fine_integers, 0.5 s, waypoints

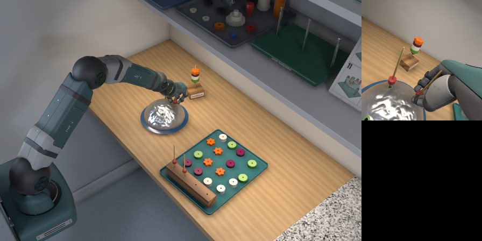R 710 222 102, 0 24 -97, 100 -2 0, 7, tips 16 35 124, 22 56 125, 4 59 125. Camera -37 -920 1316, 40 59 -70, 82 -57 -1
70981,22237,10185,-21123,-20744,-2568,727,1554,3507,12394,2175,5597,12483,408,5871,12521

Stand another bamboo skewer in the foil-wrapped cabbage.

70976,22242,10090,-21121,-20740,-2556,2068,1557,2733,12430,2179,6417,12515,400,6582,12538
